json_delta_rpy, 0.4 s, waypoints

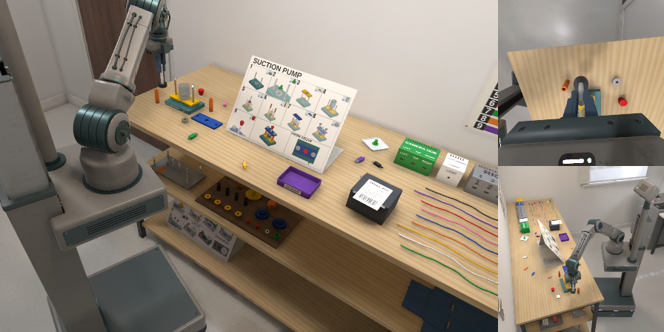R 444 497 135, -1 -1 -100, 95 32 -1, 11. Base. Camera -116 -840 751, 49 61 -62, 81 -58 7

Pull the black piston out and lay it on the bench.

{"arm": {"position": {"x": 0.0, "y": 0.0, "z": -54.0}, "rotation": {"roll": 0.1, "pitch": -0.1, "yaw": 0.5}, "grip": 0.00}}
